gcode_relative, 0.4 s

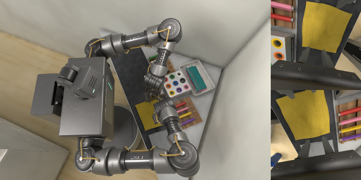R 401 -55 909, 1 0 -100, 95 31 1, 40. L 358 71 908, 0 0 -100, -95 -31 0, 40. Base. Camera 300 -262 1969, -4 35 -93, 100 -2 -6

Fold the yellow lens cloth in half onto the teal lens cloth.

T1 G91 G1 X-15.8 Y0.6 Z-32.5 A0.0 B-0.1 C1.2 S40.0
T2 G91 G1 X-18.5 Y-0.6 Z-32.7 A0.0 B-0.1 C1.4 S40.0
